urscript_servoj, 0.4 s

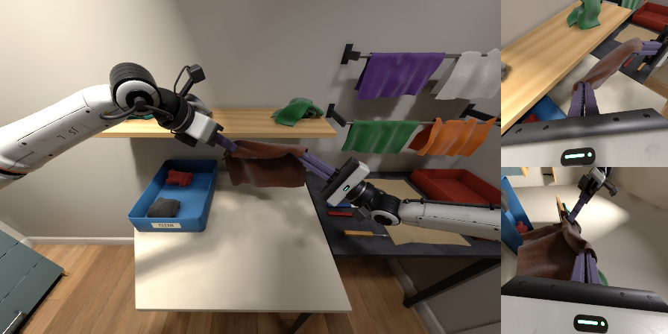R joints 87 59 -121 100 67 51 121, 556 -134 317, 53 79 31, 8 -41 91, 3. L joints 86 40 -67 105 -105 68 23, 572 55 329, 52 -48 -71, -67 -74 0, 4. Torso joints 395. Base. Head 0 38. Camera 156 0 577, 79 0 -61, 0 -100 0
servoj([1.5253, 1.0301, -2.1084, 1.7481, 1.1673, 0.8956, 2.1058]) # right
rq_move(249) # right
servoj([1.4987, 0.6924, -1.1775, 1.8296, -1.8287, 1.1916, 0.4001]) # left
rq_move(247) # left
set_torso([0.395])
set_base([0.000, 0.000, 0.0000])
set_head([-0.0020, 0.6590])

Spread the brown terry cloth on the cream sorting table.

servoj([1.4632, 1.0223, -2.0833, 1.7987, 1.2976, 0.9354, 2.1992]) # right
rq_move(253) # right
servoj([1.4970, 0.6951, -1.1768, 1.8334, -1.8274, 1.1902, 0.3988]) # left
rq_move(250) # left
